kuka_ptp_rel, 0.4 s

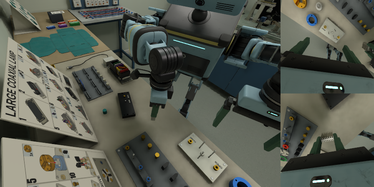R joints 137 -2 -96 54 -75 93 -59, 597 27 952, 1 -1 -100, -91 -42 0, 39. L joints 144 33 -92 64 102 -106 33, 617 274 1049, 0 0 -100, 0 -100 0, 110. Torso joints 325. Base. Camera 912 133 1349, -63 -34 -70, -52 85 6

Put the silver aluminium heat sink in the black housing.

R: PTP_REL {A1 6.64, A2 16.25, A3 0.65, A4 23.07, A5 4.38, A6 1.35, A7 16.97}
R: GRIP(29.3)
L: PTP_REL {A1 0.28, A2 0.00, A3 0.08, A4 -0.15, A5 0.04, A6 -0.22, A7 -0.11}
SET_torso({t1 -2.3})
